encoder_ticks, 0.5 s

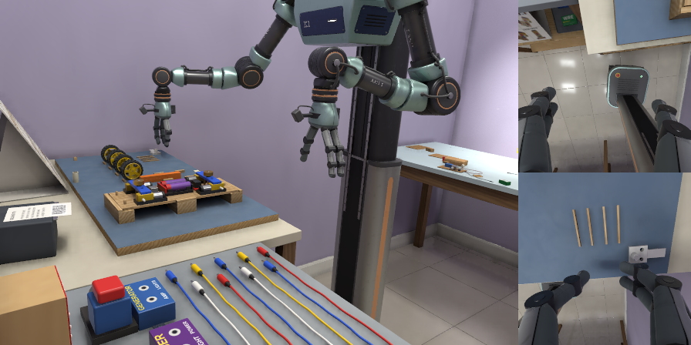R joints 17 26 72 24 -91 74, 497 -432 79, 0 0 -100, 14 -99 0, 40, tips 0 -29 145, 12 28 147, -12 28 147. L joints -28 8 137 8 -108 96, 257 253 147, 0 0 -100, 0 -100 0, 126, tips 0 75 145, 12 -74 147, -12 -74 147. Torso joints 934. Base. Camera 780 1054 379, -40 -88 -27, -91 40 4
2246,2340,2863,2326,1014,2893,40,0,-29,145,12,28,147,-12,28,147,1730,2141,3606,2134,814,3141,126,0,75,145,12,-74,147,-12,-74,147,934,0,0,2048

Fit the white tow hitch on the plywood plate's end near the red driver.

2302,2363,2750,2343,1058,2236,40,0,-29,145,12,28,147,-12,28,147,1730,2140,3606,2133,814,3140,126,0,75,145,12,-74,147,-12,-74,147,934,0,0,2048
